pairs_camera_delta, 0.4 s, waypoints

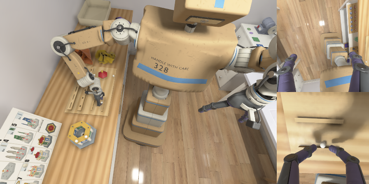R -284 70 1008, -8 49 87, 6 -86 50, 29, tips 0 -23 146, 0 23 146. L 309 85 489, -8 50 86, -97 -24 5, 126, tips 0 75 146, 0 -74 147. Base. Camera 972, 8 -50 -86

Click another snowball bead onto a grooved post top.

R: position x=-2 y=+8 z=+14 rotation rx=-0.1 ry=+0.0 rz=+0.0 grip=+1 thumb thumb_x=+0 thumb_y=+1 thumb_z=+0 index index_x=+0 index_y=+0 index_z=+0 | L: position x=+0 y=+0 z=+0 | base forward=+0 left=+0 turn_left=+0.0
